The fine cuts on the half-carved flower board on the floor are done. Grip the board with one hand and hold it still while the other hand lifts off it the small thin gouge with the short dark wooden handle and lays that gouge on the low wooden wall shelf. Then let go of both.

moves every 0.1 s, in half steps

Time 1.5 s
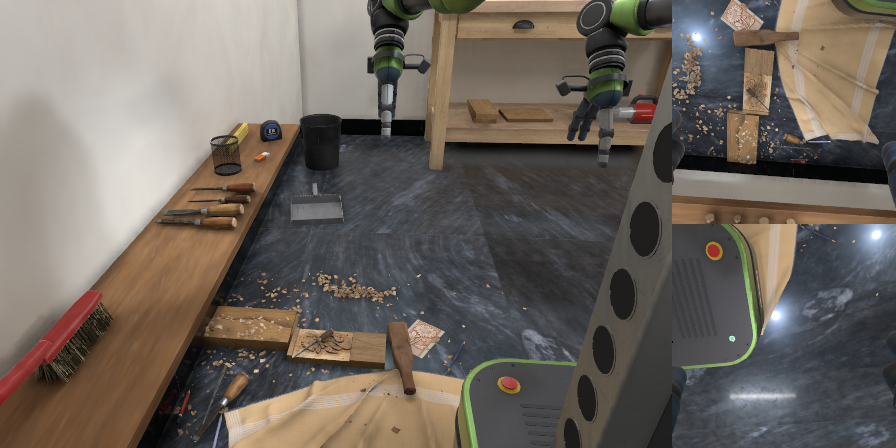C529 R626582479500600500510500599126t500425646i512574647m488574647e668494427 L526574499500600500490500401126t500575645i512426647m488426647e560494440

R502498498 L502498498
Lt500502499i500498499m500498499
Lt500510495i500490495m500490495
R502500498 Lt500520488i500480489m500480489
Lt500524484i500476485m500476485
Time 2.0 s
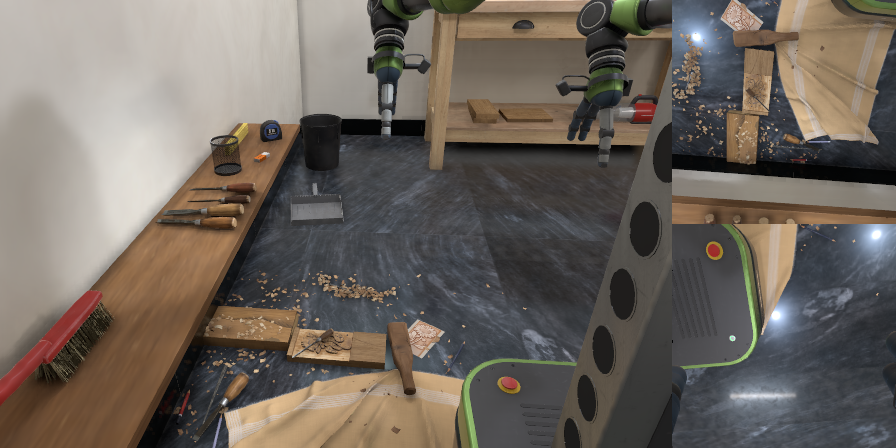C529 R626582479500600500510500599126t500425646i512574647m488574647e668494426 L526574499500600500490500401126t500588638i512413640m488413640e560494440

Lt500519486i500480486m500480486
Li500489491m500489491
hold
hold
hold
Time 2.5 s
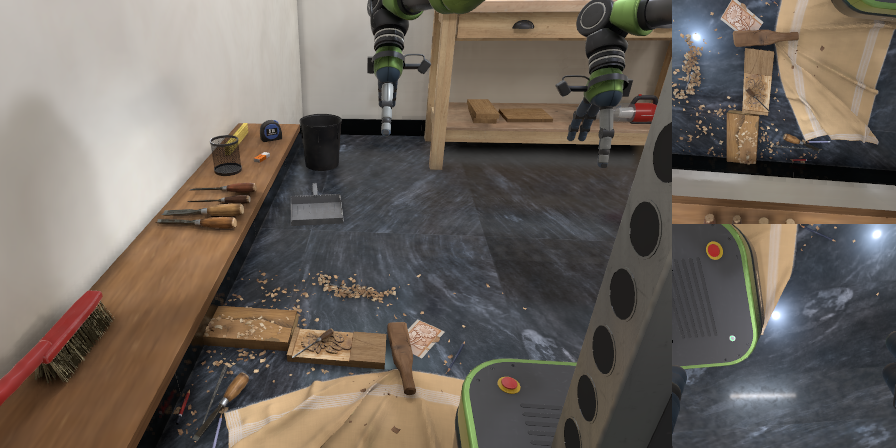C529 R626583479500600500510500599126t500425646i512574647m488574647e667494427 L526574499500600500490500401126t500603627i512398629m488398629e560494440

Rt500498499i500503499m500503499
Rt500490495i500510495m500510495
Rt500480488i500520488m500520488
Rt500476483i500524484m500524484
Rt500481486i500520486m500520486
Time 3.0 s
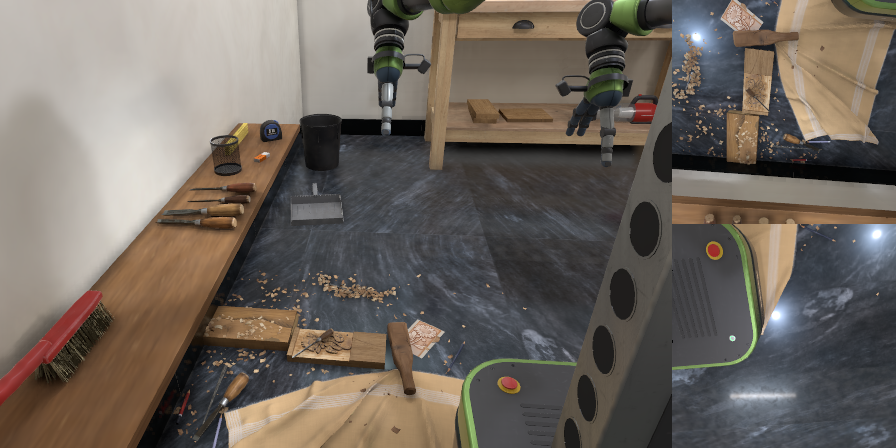C529 R626583479500600500510500599126t500408636i512590637m488590637e667494427 L526574499500600500490500401126t500603627i512398629m488398629e560494440

Rt500489491
hold
hold
Rt500501500i500499500m500499500 Lt500499501i500501501m500501501
R502496502502504500500t500510507i500490506m500490506 L498498502505494503500t500490506i500511506m500511506
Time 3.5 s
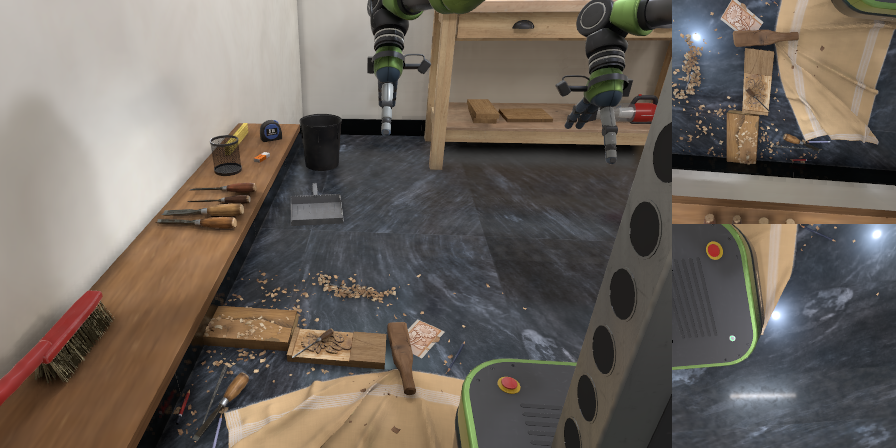C529 R626583479500600500510500599126t500397627i512602629m488602629e668494427 L526574499500600500490500401126t500603627i512398629m488398629e560494440

R503492504502506500500t500513509i500487508m500487508 L497496505510488508500t500487509i500513509m500513509
R505488505504512499500t500513509i500487508m500487508 L493496509517476513500i500513508m500513508
R507486507504514499500t500501501i500499501m500499501 L492494510521468515500t500491507i500504503m500504503
R510484508504518499500t500509505i500492504m500492504 L488494512523462516500t500494504i500505504m500505504
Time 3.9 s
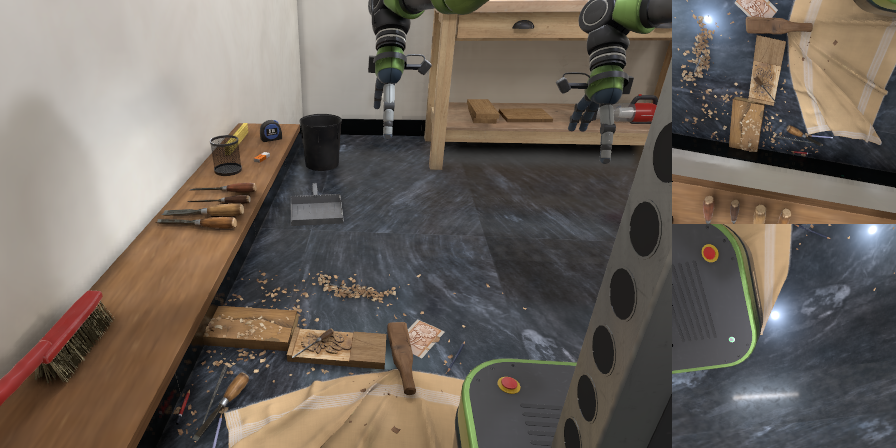C529 R627581480501600501516499599126t500410636i512589637m488589637e668494425 L525574500494600507500507400126t500590636i512411637m488411637e561495437

R510482510504518499500t500502501i500499501m500499501 L488494514523462516500t500494503i500505503m500505503
R510482510504520499500t500511505i500492504m500492504 L488496514523460516500t500498500i500504502m500504502
R508482511504520499500t500500501i500499501m500499501 L488496514523460516500
R508484511504520499500t500503502i500497502m500497502 L488494514523458514500t500501500
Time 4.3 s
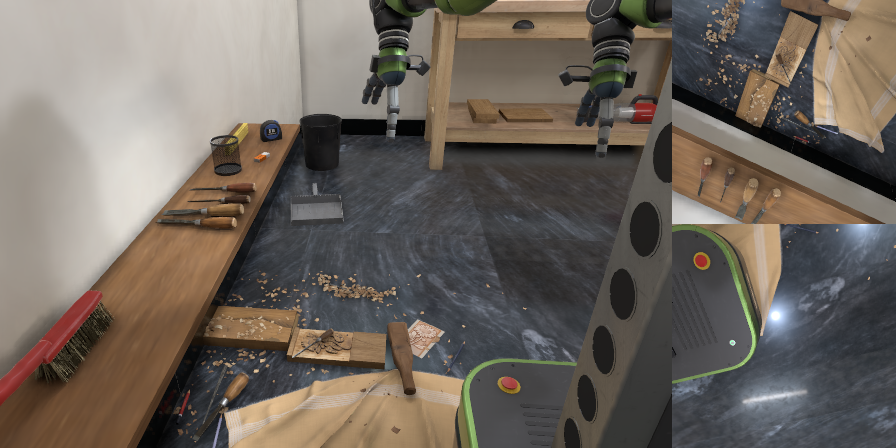C529 R628578482501600503526496596126t500417640i512584640m488584640e670495424 L522574504482597517521521405126t500585639i512416640m488416640e562495434

R508484511504520497500t500511505i500491504m500491504 L488494514520458513500
R510484510504520497500t500502501i500499501m500499501 L489494516520456513500
R510482510504520499500t500496498i500502499m500502499 L489494516520456511500
R508482509504518499500 L488496514520456511500
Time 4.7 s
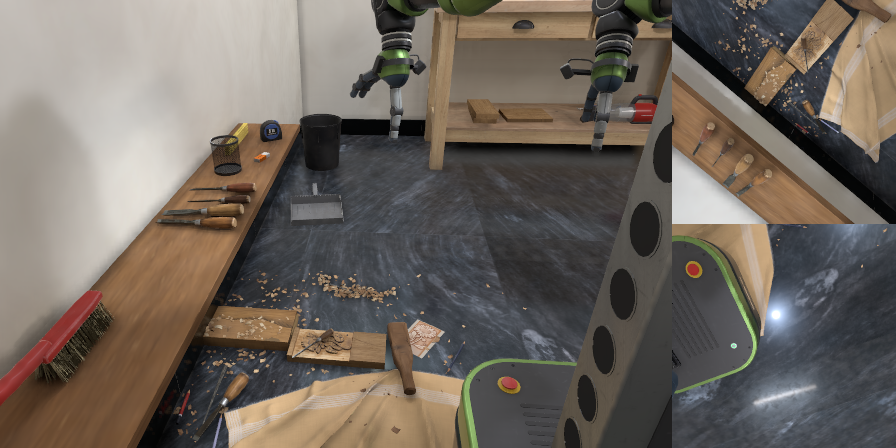C529 R630576484503600505537494593126t500419641i512582641m488582641e671495423 L520573506470593522542534416126t500586639i512415640m488415640e563496432

R508482509504518499500i500503499m500503499 L488496514520456509500
R508482509502518500500t500498499 L488496514519456507500
R510482510502520500500i500501500m500501500 L488494514519456507500
R510484510502520500500 L489494516519454505500
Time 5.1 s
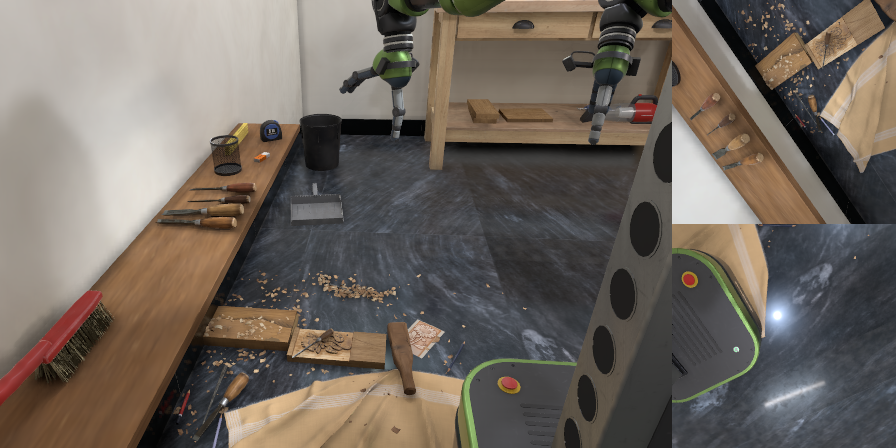C529 R631573486504600506547493588126t500415639i512585640m488585640e672495421 L517572509460589523560544433126t500586639i512415640m488415640e563496431

R508484511502520500500 L489494516519454505500
R508484511502520500500 L489494516519454503500
R508482511502520500500 L488496514516454501500
R510482510502520500500 L488496514516454499500
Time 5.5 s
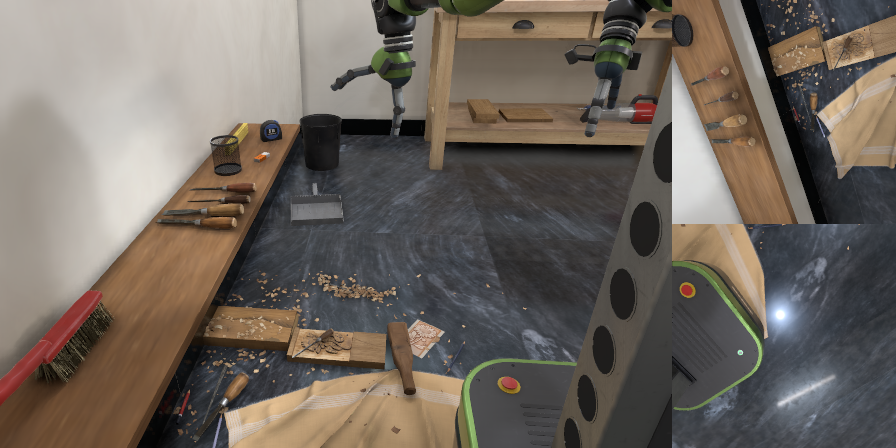C529 R632570488505600506557492582126t500414639i512585640m488585640e673496421 L515572512452586520574551456126t500586639i512415640m488415640e563496431

R510482510502520500500 L489494516516454499500
R510482510502520500500 L489494516516454499500
R508482511502520500500 L489494516516454499500
R508482511502518500500 L488494514516454497500
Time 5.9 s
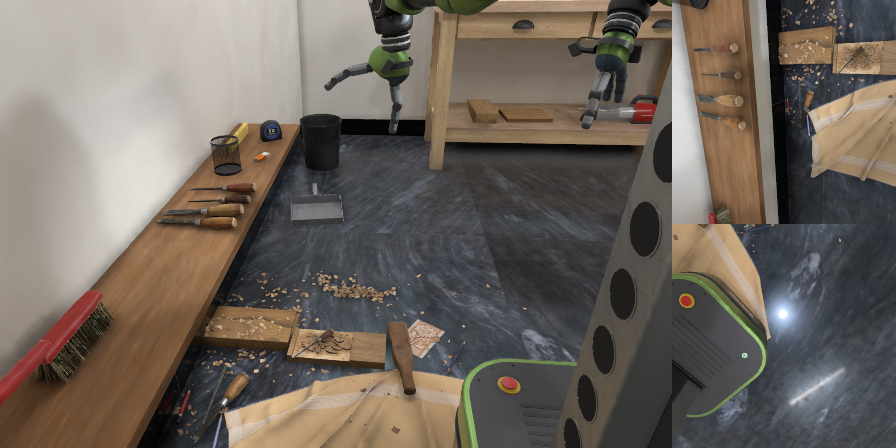C529 R633568490506600507565491576126t500414639i512585640m488585640e673496420 L513571514449584515582554478126t500586639i512415640m488415640e562495433

R510482510500518502500 L488494514515454495500
R510482510500518502500 L488494514515454493500
R510484508500520502500 L487494517515454493500
R508482509500520502500 L487494517513454492500
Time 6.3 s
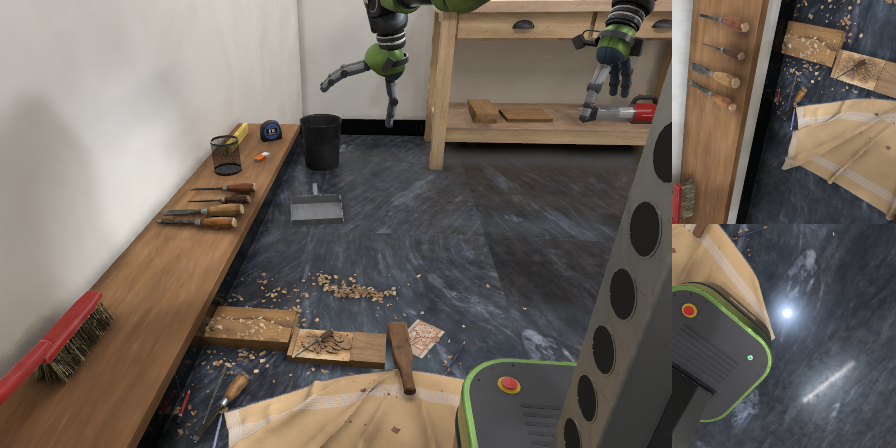C529 R635565492506600506573491567126t500414639i512585640m488585640e674496420 L511570517448585507585551509126t500586639i512415640m488415640e561495435

R508482511500520500500 L487494517513454492500
R510482510500520500500 L488494514512454490500
R510482510500520502500 L486494515514454489500
R510482510500520502500 L486494515514454489500
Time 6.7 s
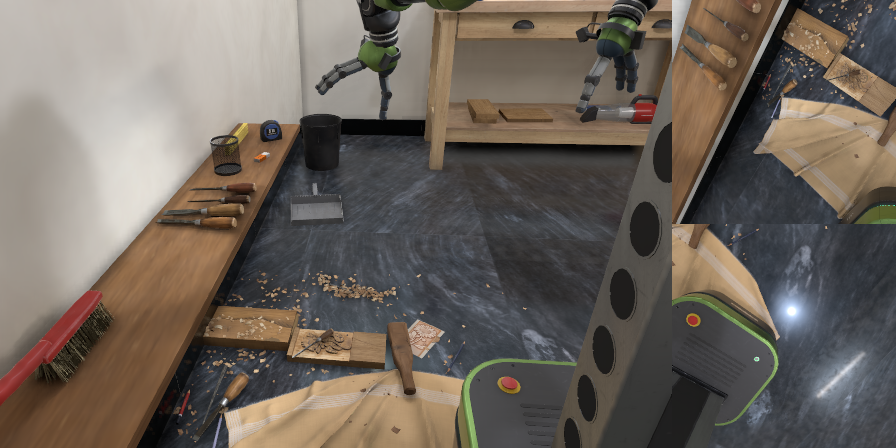C529 R636562494506600505581492558126t500414639i512585640m488585640e674496419 L508570520452588500582545535126t500586639i512415640m488415640e559494438

R510482510500520502500 L486494515514454487500
R510482510500520502500 L488494514514454487500
R508482511500520502500 L486492515514456485500
R508482511498518502500 L486494515514456485500
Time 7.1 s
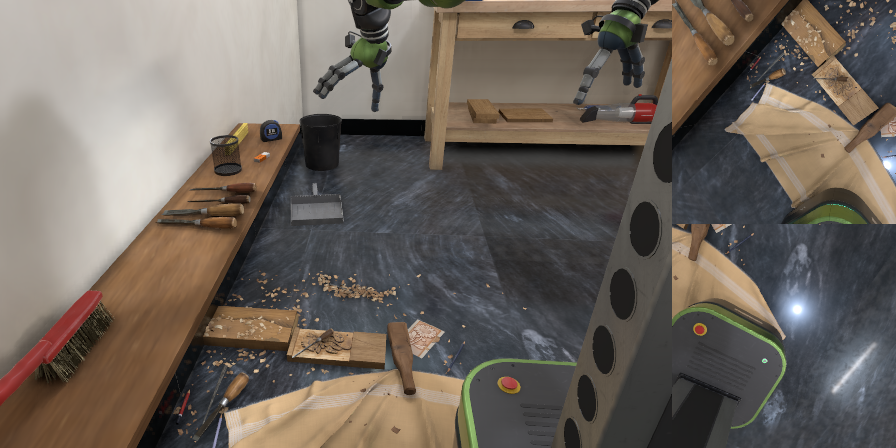C529 R637559496506600505587493549126t500414639i512585640m488585640e675496419 L506569523459591495572536559126t500586639i512415640m488415640e557493441

R510482510498518502500 L486494515513456483500
R510482512499518504500 L486494515513456483500
R510482510499520504500 L486492515513456483500
R510482510499520504500 L488494512511456482500
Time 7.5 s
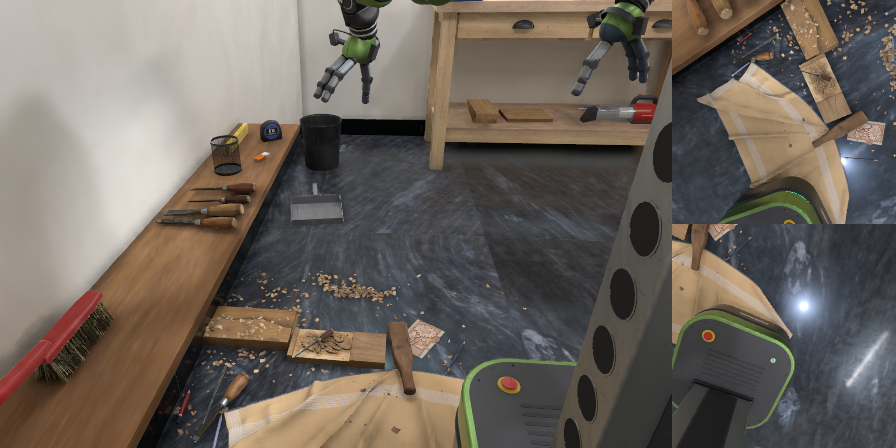C529 R639556498504600503592495539126t500414639i512585640m488585640e675496419 L504569525470595493558525578126t500586639i512415640m488415640e554492443

R510482510498520502500 L486494513513456481500
R510482510498520502500 L486494513513456480500
R510482510498520502500 L486494513513458480500
R510482510499518504500 L486494513513458480500
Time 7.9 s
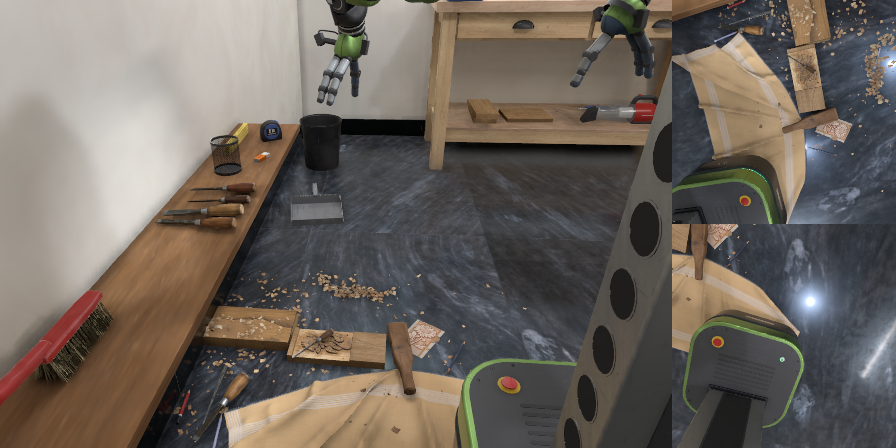C529 R640553500503600501596497528126t500414639i512585640m488585640e675496420 L502568528483598493538513591126t500586639i512415640m488415640e551491445

R510482510499518504500 L486494511513460480500
R510484510499516504500 L488494510513464481500
R508486509499514504500 L489494508511468484500
R505490505498512502500 L493496505510476486500
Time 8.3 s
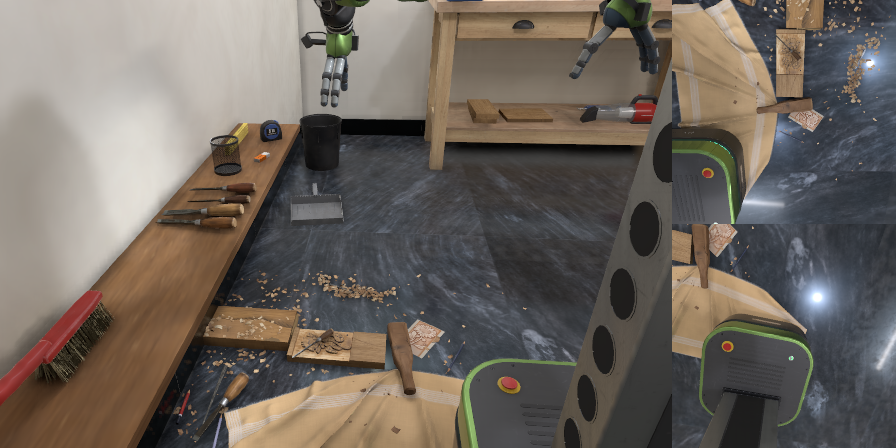C529 R641551502501600500598499519126t500414639i512585640m488585640e676496420 L500568530495600498519503598126t500586639i512415640m488415640e549491446

R505492503 L497496505506482489500
hold
hold
hold
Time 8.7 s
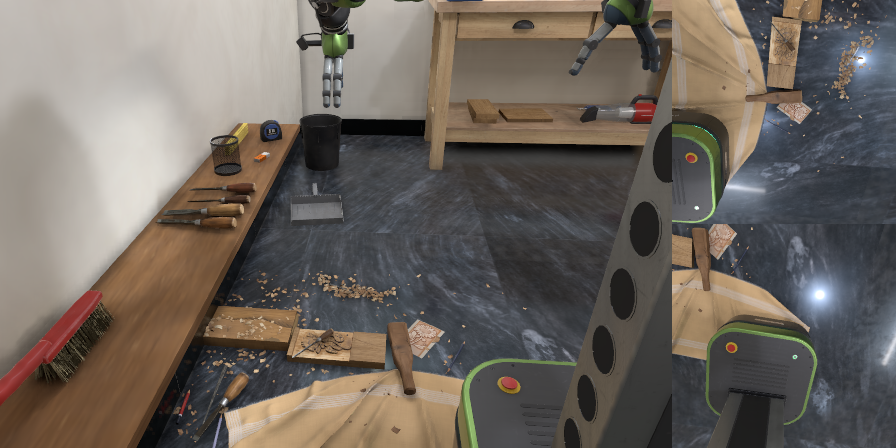C529 R642550503500600500599500516126t500414639i512585640m488585640e676496420 L499567531500600500511500599126t500586639i512415640m488415640e548490446

hold
hold
hold
R503498495 L501496496
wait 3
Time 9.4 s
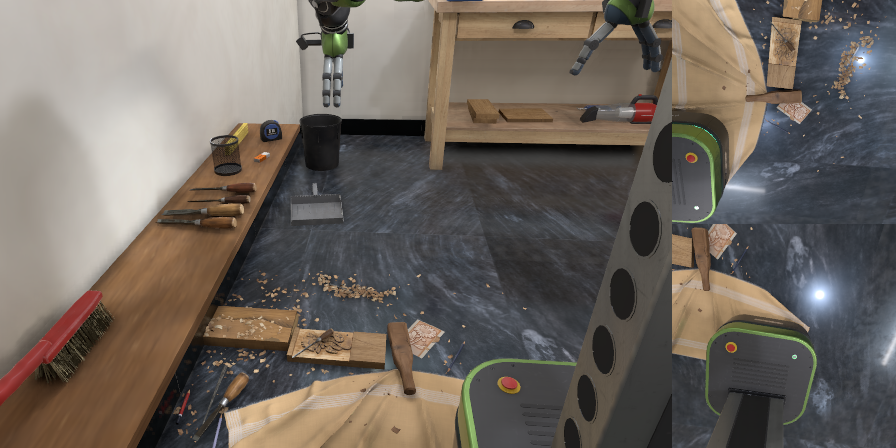C529 R642550502500600500599500516126t500414639i512585640m488585640e676496420 L499567530500600500511500599126t500586639i512415640m488415640e548490446

hold
R502500498
R502504498 L502504500
R502512498e500514500 L502510500e500514500
R502520498e500524500 L502520498e502524500
R502530498e500534500 L502528498e502536498
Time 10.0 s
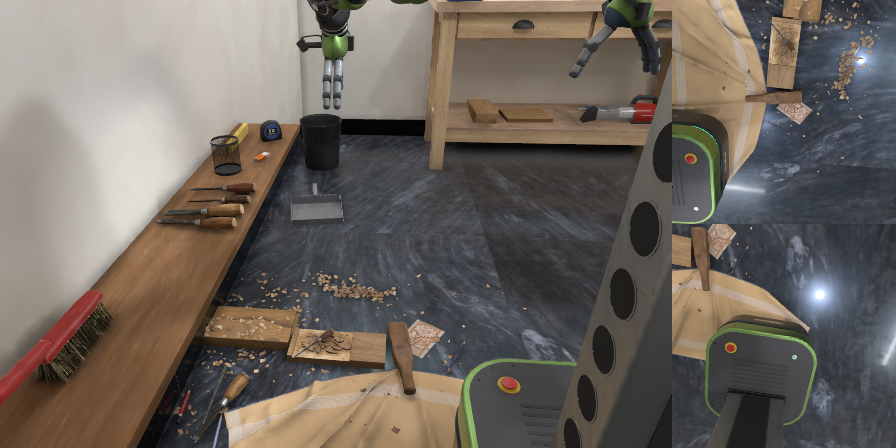C529 R642552502500600500599500516126t500414639i512585640m488585640e676497420 L499569531500600500511500599126t500586639i512415640m488415640e548492446

R502536500e500540500 L502534498e502540500
R502546498e500546500 L502544498e500546500
R502554498e500552500 L502552498e500552500
R502560498e500556500 L502560498e498554502
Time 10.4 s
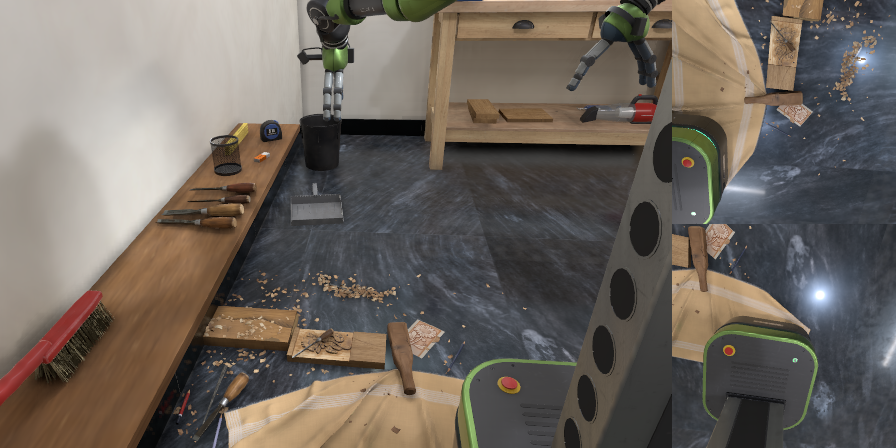C529 R642559502500600500599500516126t500414639i512585640m488585640e676505420 L499576530500600500511500599126t500586639i512415640m488415640e548499446

R502566498e500556500 L502566500e499554504
R502562500e500556500 L502560500e498554502
R500560500e500556500 L502558500e500554502
R500554500e500556500 L502552498e500556500
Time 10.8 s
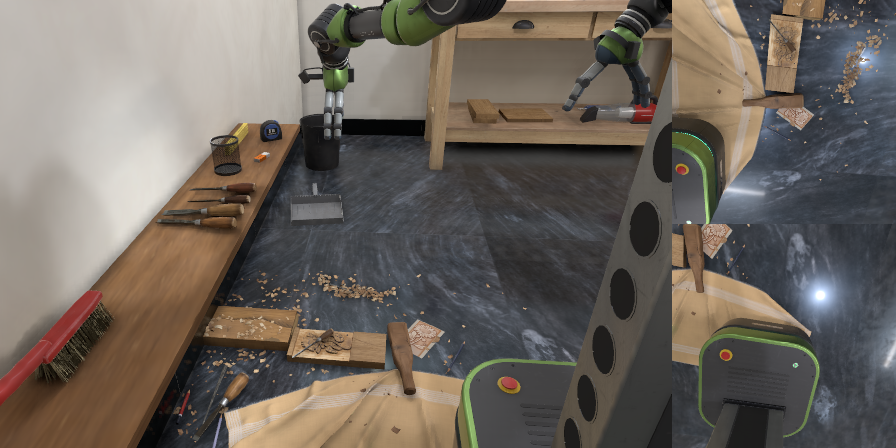C529 R642569502500600500599500516126t500414639i512585640m488585640e676514420 L499587531500600500511500599126t500586639i512415640m488415640e548508446

R502556498e500556500 L502556498e500556500
R502556498e500556500 L502554498e500556500
R502558498e500556500 L502556498e500556500
R502554498e500556500 L500552498e500556500
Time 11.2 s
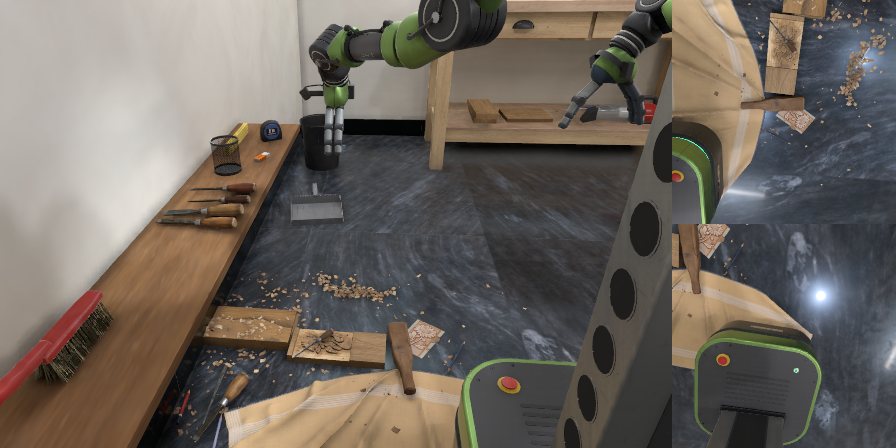C529 R642579502500600500599500516126t500414639i512585640m488585640e676523420 L499596530500600500511500599126t500586639i512415640m488415640e548518446

R502554498e500556500 L500552498e500556500
R502554498e500556500 L500554498e500556500
R502554498e500556500 L502554500e500556500
R502556500e500556500 L502556500e500556502
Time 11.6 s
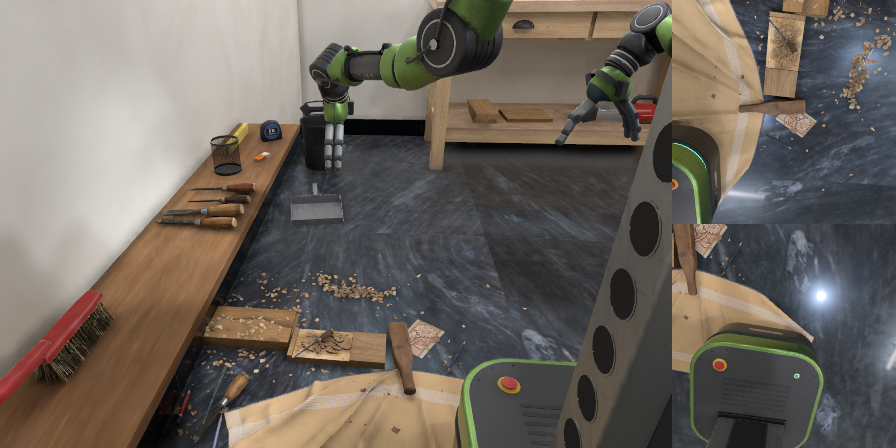C529 R642588502500600500599500516126t500414639i512585640m488585640e676533420 L499606530500600500511500599126t500586639i512415640m488415640e548527446

R500554500e500556500 L502552500e500556500
R500554500e500556500 L502552498e500556500
R500556498e500556500 L502554498e500556500
R502554498e500556500 L502554498e500556500
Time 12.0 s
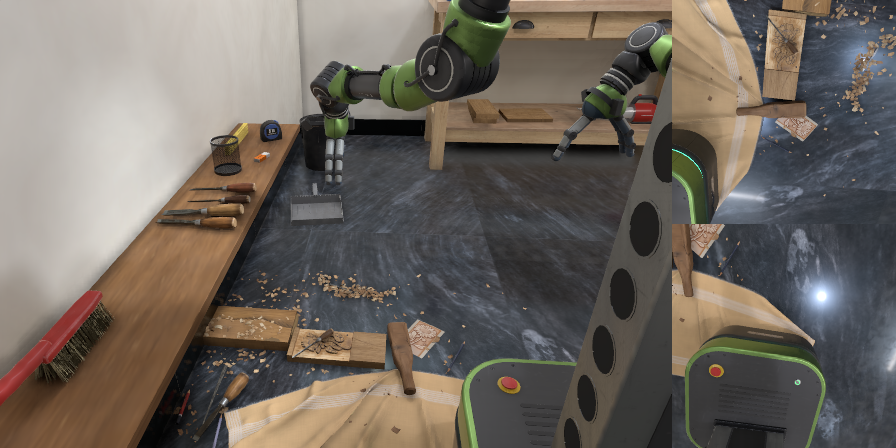C529 R642597502500600500599500516126t500414639i512585640m488585640e676542420 L499615530500600500511500599126t500586639i512415640m488415640e548536446

R502558498e500556500 L502556498e500556500
R502554500e500556500 L500552500e500556500
R502558500e500556500 L500556500e500556500
R502554500e500556500 L500554500e500556500
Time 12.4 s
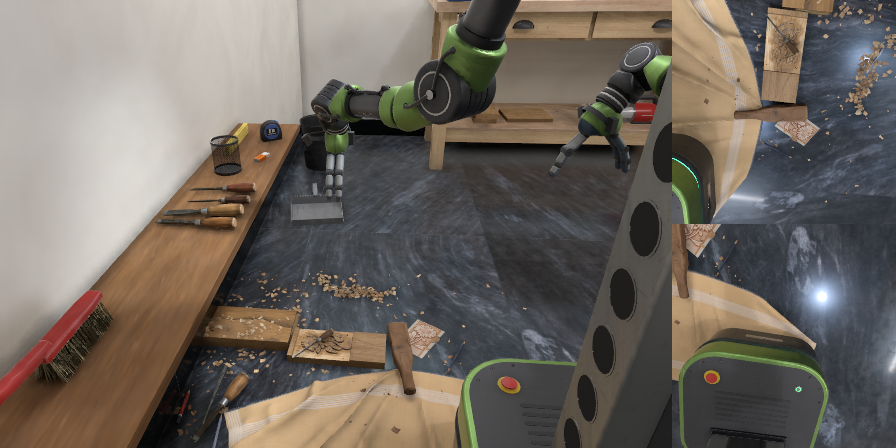C529 R642606502500600500599500516126t500414639i512585640m488585640e676551420 L499623530500600500511500599126t500586639i512415640m488415640e548546446

R502556498e500556500 L502554498e500556500
R502552498e500556500 L502552498e500556500
R502554498e500556500 L502552498e500556500
R500556498e500556500 L502554500e500556500
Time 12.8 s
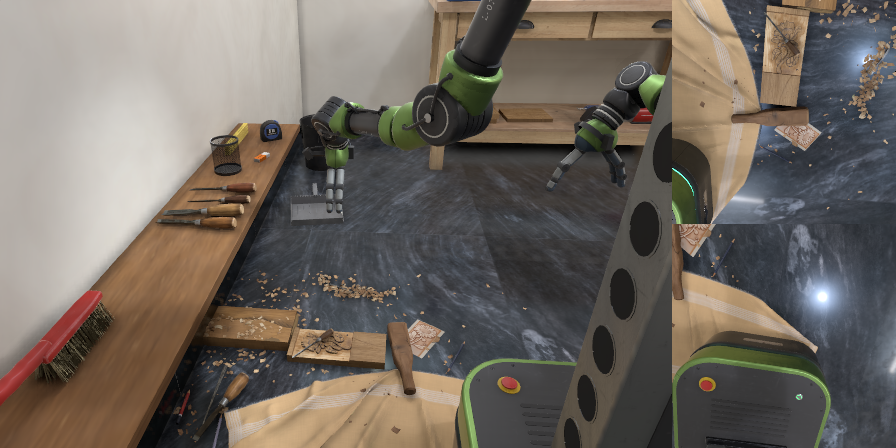C529 R642615502500600500599500516126t500414639i512585640m488585640e676561420 L499632530500600500511500599126t500586639i512415640m488415640e548555446

R500556498e500556500 L502554500e500556500
R500556500e500556500 L500554500e500556500
R502556500e500556500 L500554498e500556500
R502554500e500556500 L500554498e500556500
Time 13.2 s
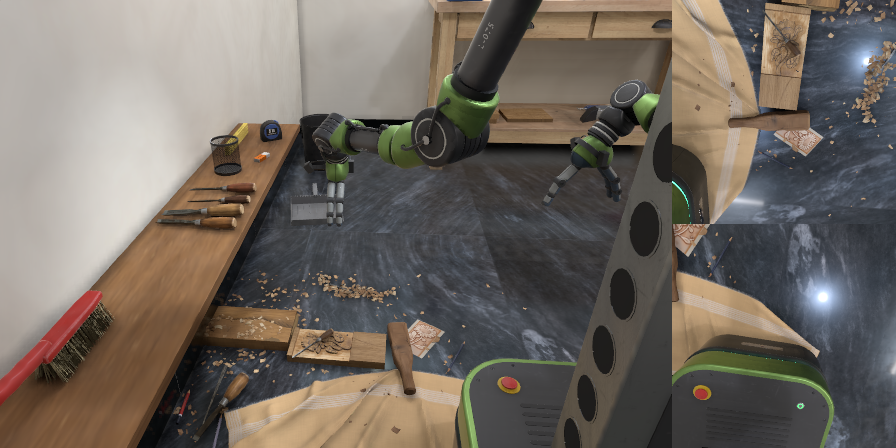C529 R642626502500600500599500516126t500414639i512585640m488585640e676570420 L499643530500600500511500599126t500586639i512415640m488415640e548564446

R502554498e500556500 L502554498e500556500
R502554498e500556500 L502552500e500556500
R500554498e500556500 L502554500e500556500
R500556500e500556500 L500554500e500556500
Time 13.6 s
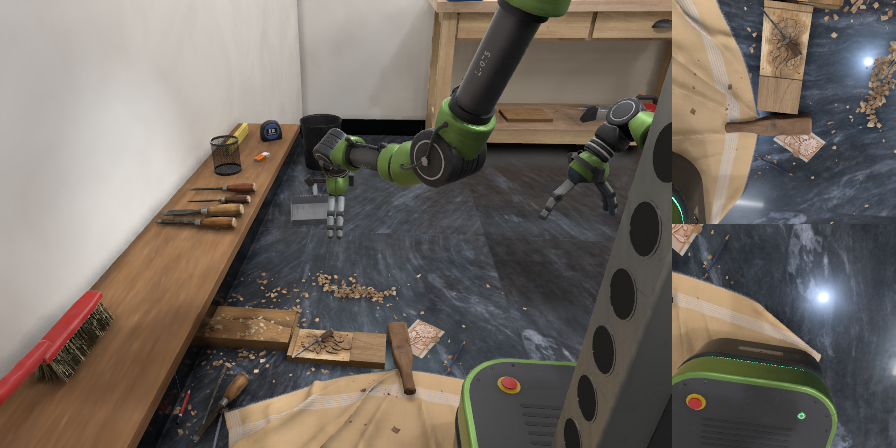C529 R642635502500600500599500516126t500414639i512585640m488585640e676579420 L499652530500600500511500599126t500586639i512415640m488415640e548574446

R500556500e500556500 L500554498e500556500
R502554500e500556500 L500552498e500556500
R502550498e500556498 L502548498e502556498
R502544498e500556498 L502542500e502556498
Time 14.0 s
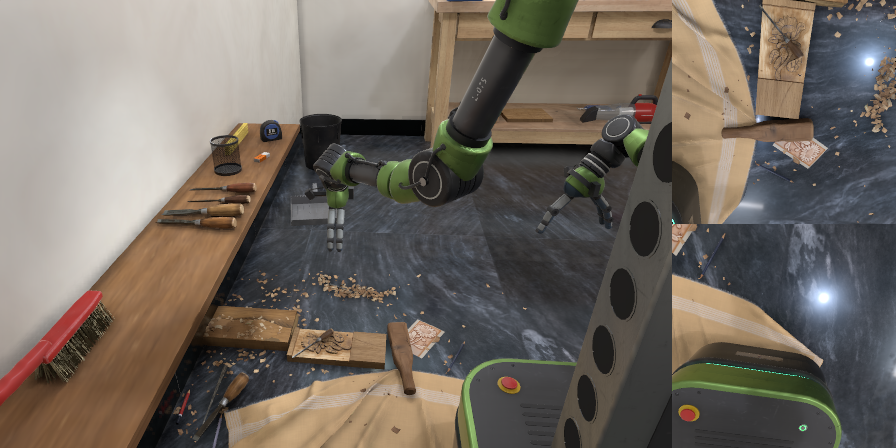C529 R642644502500600500599500516126t500414639i512585640m488585640e676588420 L499661530500600500511500599126t500586639i512415640m488415640e548583446

R500536498e500548500 L502534500e502550498
R500526500e500536500 L500526500e502536500
R500518500e500522500 L500518500e500522500
hold
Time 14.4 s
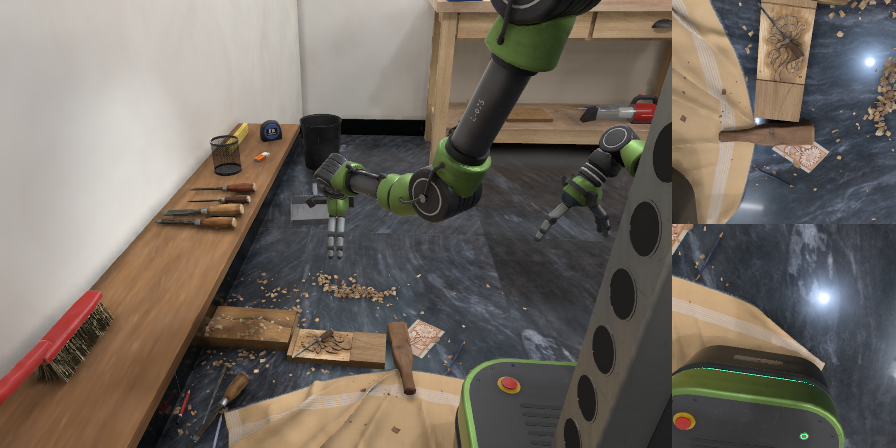C529 R642649502500600500599500516126t500414639i512585640m488585640e676595420 L499666530500600500511500599126t500586639i512415640m488415640e548590446

hold
hold
hold
R502502500 L502500498
R502506500e500506500 L502506498e500506500
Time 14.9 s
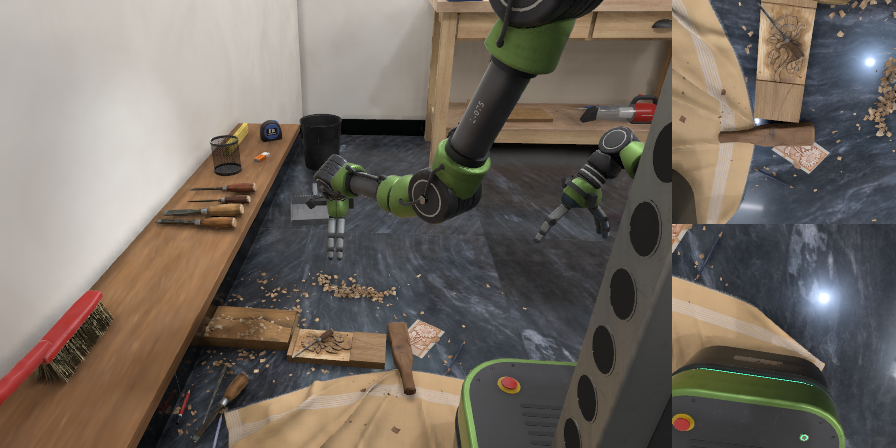C529 R642650502500600500599500516126t500414639i512585640m488585640e676596420 L499667530500600500511500599126t500586639i512415640m488415640e548591446

R502516500e500516498 L502514498e500516500
R502526498e500528498 L500526500e500528500
R500536498e500538498 L500536500e500538500
R500546498e500548498 L500544500e500546500
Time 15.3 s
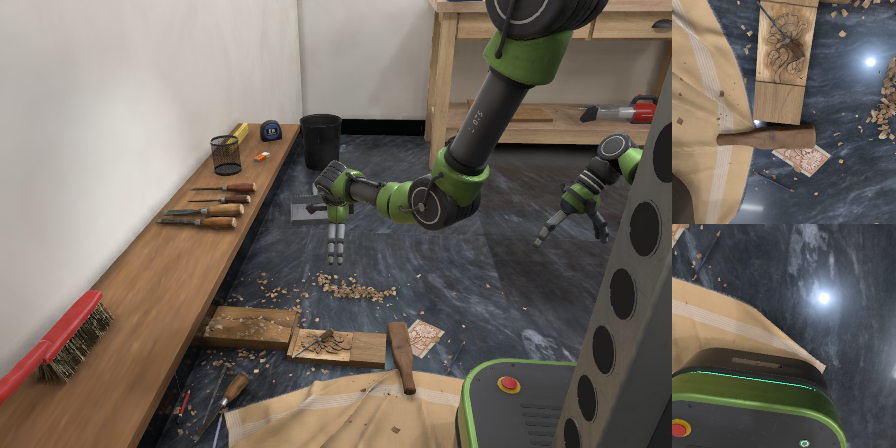C529 R642654502500600500599500516126t500414639i512585640m488585640e676599420 L499672530500600500511500599126t500586639i512415640m488415640e548594446

R500556500e500552500 L500554500e500552500
R502564500e500556500 L500562500e498554502
R502566500e500556500 L500566498e498554502
R502562500e500556498 L502560498e500554500
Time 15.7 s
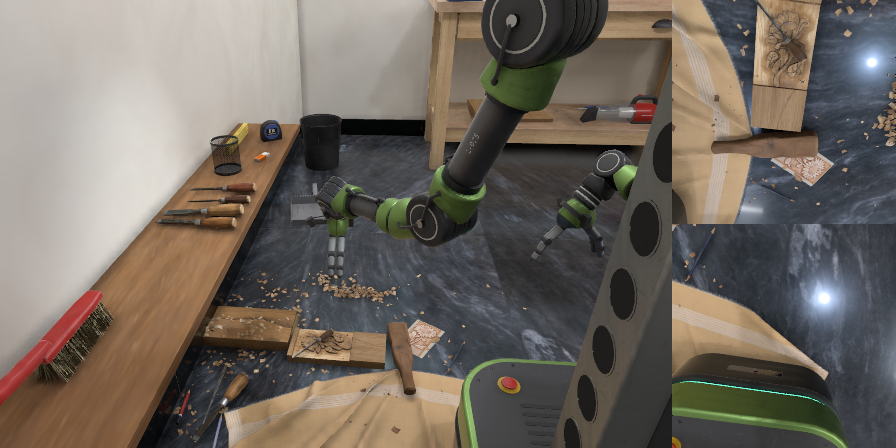C529 R642665502500600500599500516126t500414639i512585640m488585640e676608420 L499682530500600500511500599126t500586639i512415640m488415640e548603446

R500556498e500554498 L502554498e500554500
R500554498e500554498 L502552500e500554500
R500554498e500554498 L500552500e500554500
R500556500e500556500 L500554500e500554500
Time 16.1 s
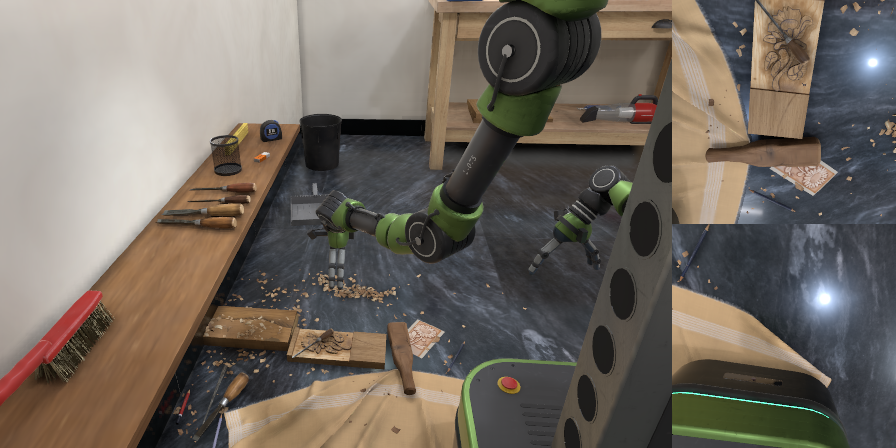C529 R642674502500600500599500516126t500414639i512585640m488585640e676617420 L499691530500600500511500599126t500586639i512415640m488415640e548612446

R502554500e500556500 L500552500e500556500
R502554500e500556500 L500554500e500556500
R502556500e500556500 L500556500e500556500
R500554500e500556500 L502554500e500556500
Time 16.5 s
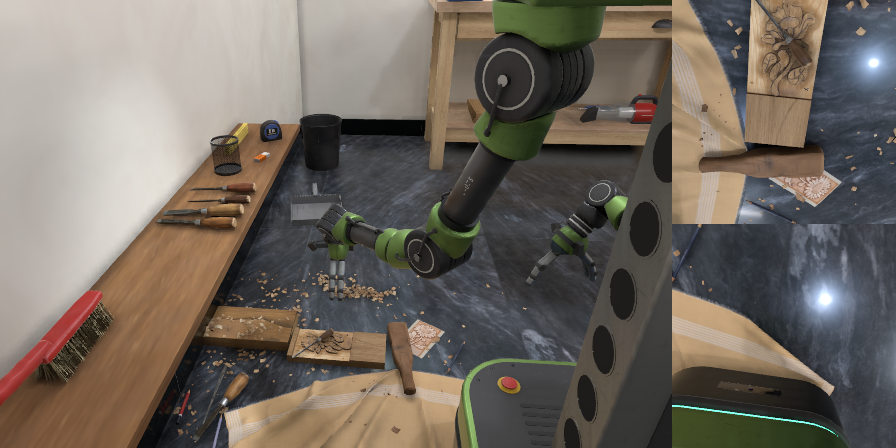C529 R642684502500600500599500516126t500414639i512585640m488585640e676627420 L499701530500600500511500599126t500586639i512415640m488415640e548621446

R500556500e500556500 L502554500e500556500
R500554500e500556498 L502552500e502556498
R500556498e500556498 L500554498e500556500
R500556498e500556498 L500556498e500556500
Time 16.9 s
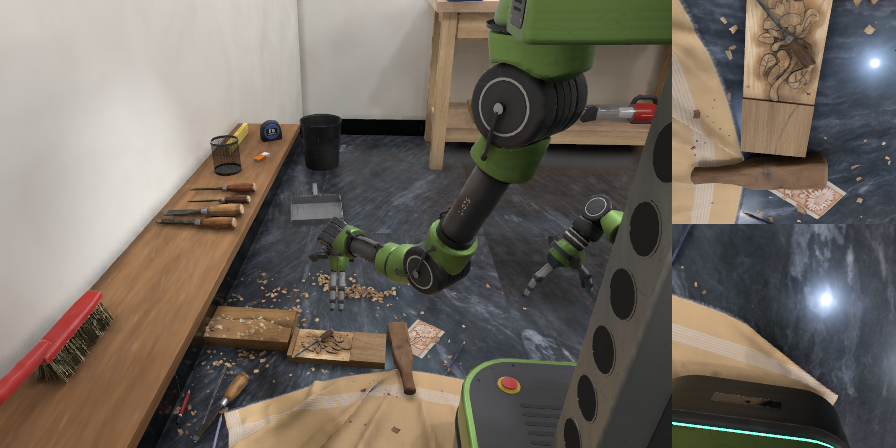C529 R642693502500600500599500516126t500414639i512585640m488585640e676636420 L499710530500600500511500599126t500586639i512415640m488415640e548630446

R500554498e500556498 L500554498e500556500
R502554500e500556500 L500552500e500556500
R502554500e500556500 L500552500e500556500
R502554500e500556500 L500552500e500556500
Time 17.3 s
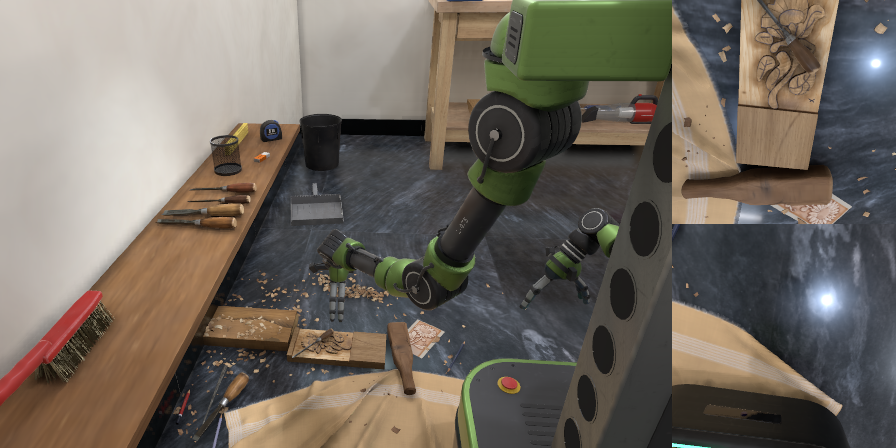C529 R642702502500600500599500516126t500414639i512585640m488585640e676645420 L499719530500600500511500599126t500586639i512415640m488415640e548640446

R500556500e500556500 L500554500e500556500
R500556500e500556500 L500554500e500556500
R500556500e500556500 L500554500e500556500
R500554500e500556498 L500554500e500556500
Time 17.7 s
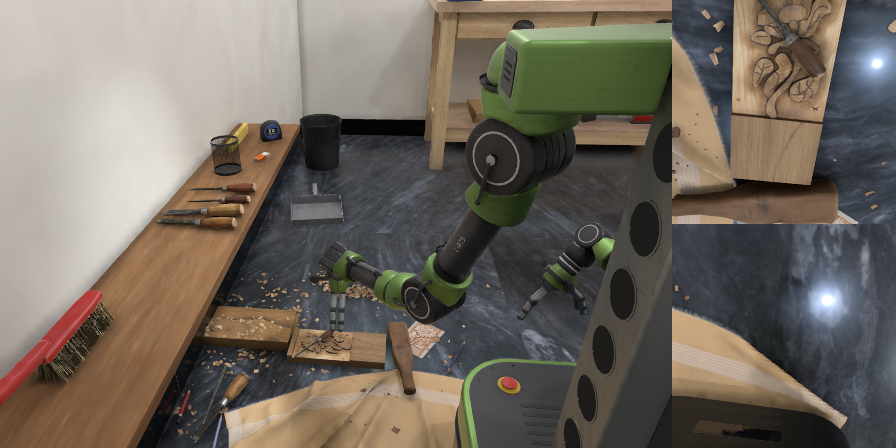C529 R642711502500600500599500516126t500414639i512585640m488585640e676655420 L499729530500600500511500599126t500586639i512415640m488415640e548649446

R500556500e500556498 L502554500e500556500
R500554500e500556498 L502554500e500556500
R500552500e500556498 L502550500e502556498
R500544500e500556498 L500544500e502556498
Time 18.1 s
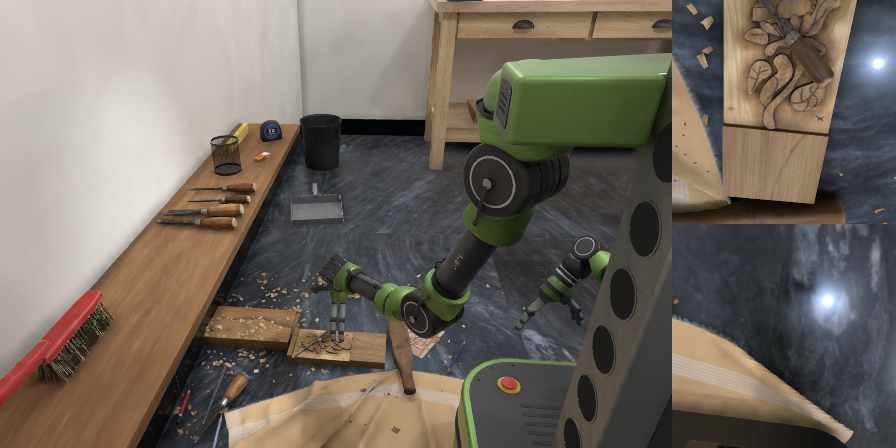C529 R642720502500600500599500516126t500414639i512585640m488585640e676664420 L499738530500600500511500599126t500586639i512415640m488415640e548658446

R500534500e500548498 L500534500e502550498
R500524500e500534498 L500522498e502534498
hold
L500504498
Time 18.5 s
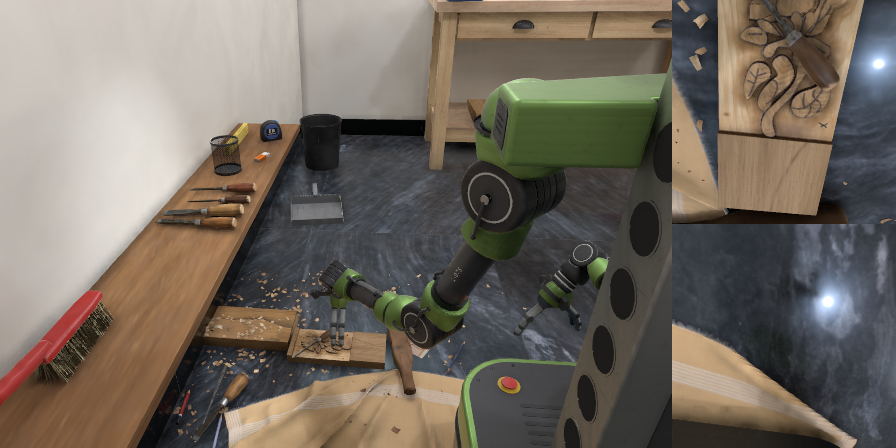C529 R642724502500600500599500516126t500414639i512585640m488585640e676670420 L499741530500600500511500599126t500586639i512415640m488415640e548665446

L500502500
hold
hold
hold
L503524493501502504500t500496503i500502502m500502502
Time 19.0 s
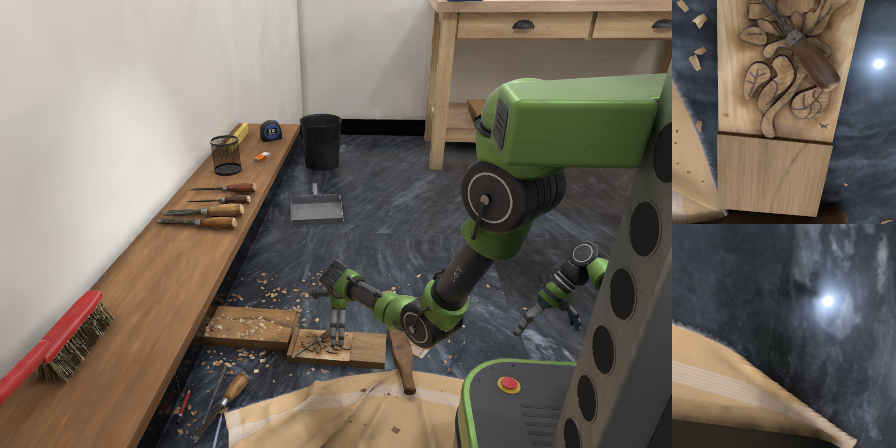C529 R642724502500600500599500516126t500414639i512585640m488585640e676670420 L499742530500600500511500599126t500586639i512415640m488415640e548665446

L506552487501502508500i500503503m500503503
L507578484502504512500t500496502i500504503m500504503
L504588487502504512500t500495502
L501582492502504510500t500499500
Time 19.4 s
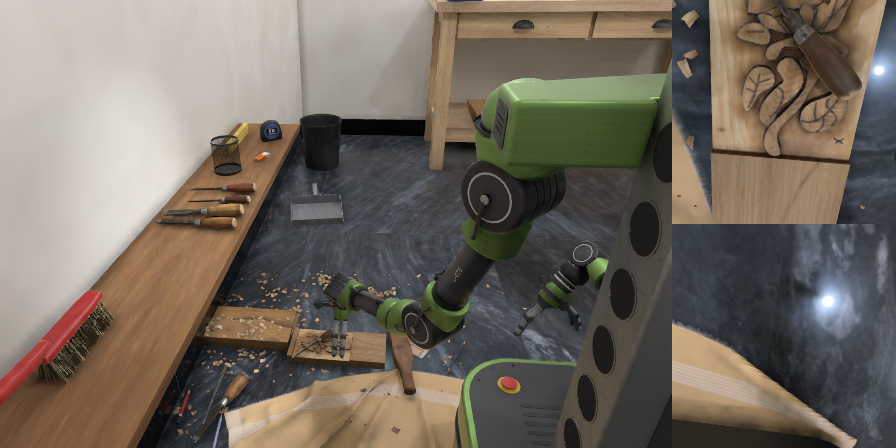C529 R642724502500600500599500516126t500414639i512585640m488585640e676670420 L500752528495600501513500599126t500581642i512419643m488419643e548665446

L497572496
L498554500t500497502i500505502m500505502
L498538500t500499501i500503502m500503502
L498520500t500496502i500505502m500505502
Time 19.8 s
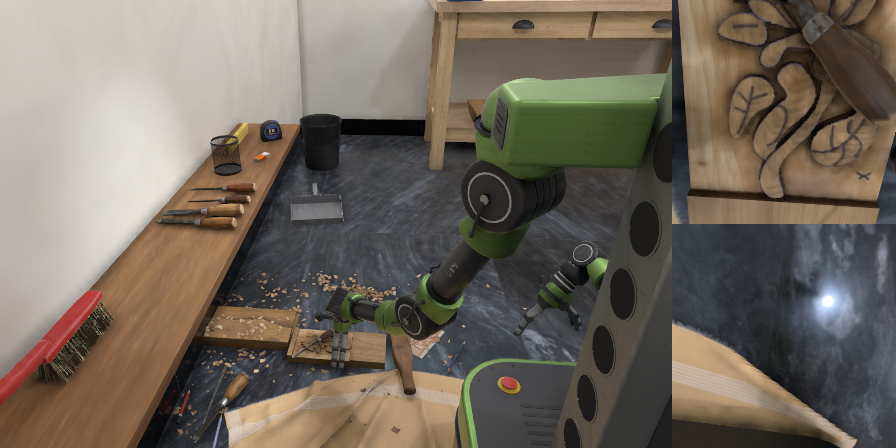C529 R642724502500600500599500516126t500414639i512585640m488585640e676670420 L500763528493600501514500599126t500579643i512422644m488422644e545663451

Lt500488504i500511504m500511504
Lt500501500i500499500m500499500
Lt500503499i500501501m500501501
Li500507500m500507500
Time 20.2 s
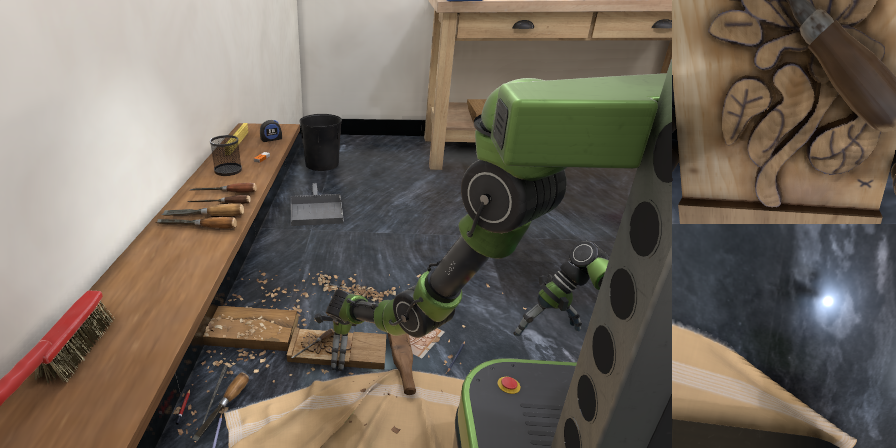C529 R642724502500600500599500516126t500414639i512585640m488585640e676670420 L499764528493600501514500599126t500578644i512425646m488425646e545662451

Lt500498501i500505502m500505502
L500498500t500489504i500508503m500509503
Lt500478507i500513503m500515504
Li500514503
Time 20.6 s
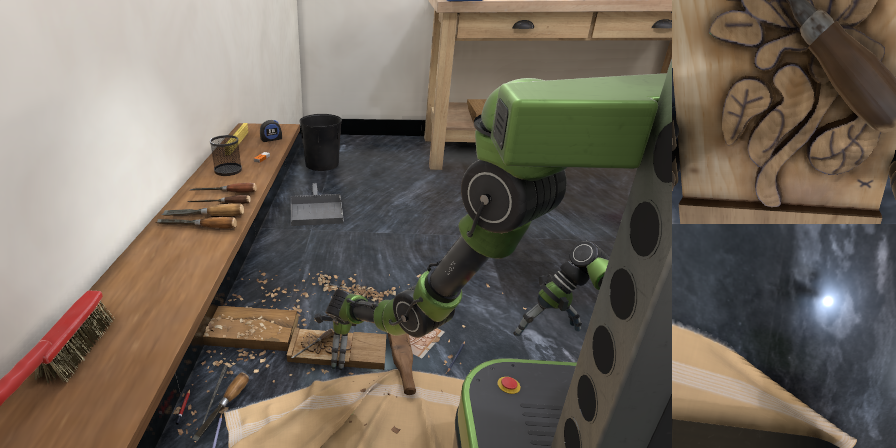C529 R642724502500600500599500516126t500414639i512585640m488585640e676670420 L499764528493600501514500599125t500574645i512432648m488431648e544662452

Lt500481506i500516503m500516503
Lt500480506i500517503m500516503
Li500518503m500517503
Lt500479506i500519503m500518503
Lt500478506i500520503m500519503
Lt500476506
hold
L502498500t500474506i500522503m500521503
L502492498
